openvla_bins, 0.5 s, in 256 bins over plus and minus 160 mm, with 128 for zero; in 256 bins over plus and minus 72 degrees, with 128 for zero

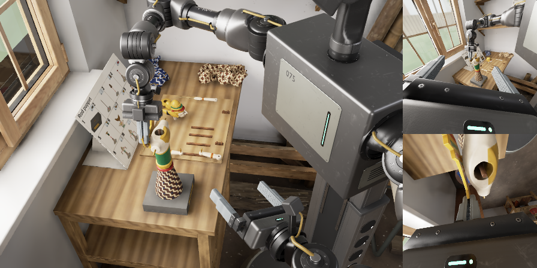R -176 15 1243, -1 91 40, 98 8 -15, 4. L 78 115 797, -50 -53 69, 83 -5 56, 110. Base. Camera 1941, -5 -72 -69

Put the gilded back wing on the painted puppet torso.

128 128 128 128 128 128 51 128 128 128 128 128 128 255 128 128 128
